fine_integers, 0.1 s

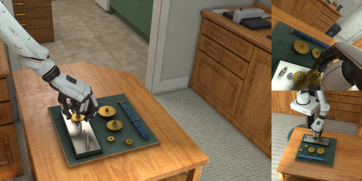R 413 423 87, 0 -2 -100, 100 -1 0, 45, tips 22 34 177, 34 100 178, 9 100 177, -14 61 80, -31 59 73. Base. Camera 506 -515 792, 11 84 -53, 99 -9 7
41314,42290,8675,22205,21972,-173,4455,2187,3408,17668,3362,9985,17792,894,10001,17750,-1429,6094,7971,-3091,5893,7261,0,0,0

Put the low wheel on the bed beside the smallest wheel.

41312,42288,8189,22211,21965,-159,3005,2247,4526,17463,3327,9531,17710,893,9425,17574,-1465,6105,7938,-3009,5849,7329,6,1,0
